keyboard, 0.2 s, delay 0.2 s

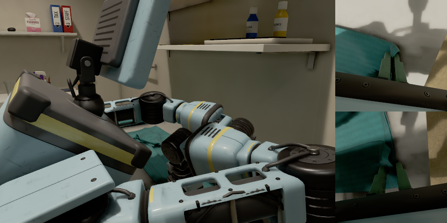R 59 439 599, 15 95 28, 50 17 -85, 22. L 224 439 699, 10 94 33, 49 24 -84, 5. Base. Camera 1236, 0 27 96, 100 0 0

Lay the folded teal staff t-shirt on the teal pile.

R> a1 w2 i1 x4
